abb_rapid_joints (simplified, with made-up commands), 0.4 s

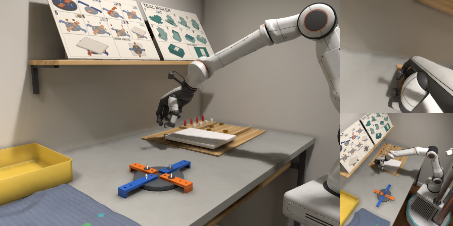R joints -22 17 99 -17 29 35, 689 281 93, 1 30 -95, 99 -12 -2, 16, tips 25 40 155, 25 93 157, 8 61 105, -14 57 94, -31 56 85. Torso joints 368. Base. Camera -263 913 358, 81 -56 -18, -57 -82 0
MoveAbsJ [-22.1,17.2,98.9,-17.2,29.3,35.3], v10, fine, tool0;
g_MoveTo 15.8;
Set_thumb [24.5,40.1,155.0];
Set_index [24.7,92.9,157.0];
Set_middle [8.4,61.4,105.4];
Set_ring [-14.1,57.3,93.9];
Set_little [-30.6,55.7,84.8];
Set_torso [367.6];
Set_base [0.0,0.0,0.0];

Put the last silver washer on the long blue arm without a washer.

MoveAbsJ [-22.8,27.9,85.0,-48.4,49.3,64.3], v400, fine, tool0;
g_MoveTo 15.5;
Set_thumb [24.6,39.8,155.0];
Set_index [24.6,92.8,156.9];
Set_middle [8.3,61.4,105.5];
Set_little [-30.3,55.7,84.9];
Set_base [0.0,0.1,0.0];
